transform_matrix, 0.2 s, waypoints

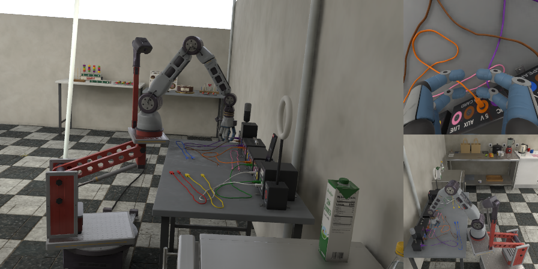R 721 -212 876, 0 -1 -100, 72 69 0, 17, tips 18 -17 131, 18 17 130, -18 17 131, -18 -17 131. Base. Camera -95 -2401 1420, 28 94 -21, 96 -27 7
matrix: -0.690 0.724 -0.002 0.721 0.724 0.690 -0.005 -0.212 -0.003 -0.005 -1.000 0.876; gripper: 0.017; thumb: 0.018 -0.017 0.131; index: 0.018 0.017 0.130; middle: -0.018 0.017 0.131; ring: -0.018 -0.017 0.131
base: 0.000 0.000 0.000

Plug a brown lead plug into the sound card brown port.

matrix: -0.517 0.856 -0.002 0.690 0.856 0.517 -0.004 -0.264 -0.003 -0.004 -1.000 0.874; gripper: 0.018; thumb: 0.018 -0.017 0.130
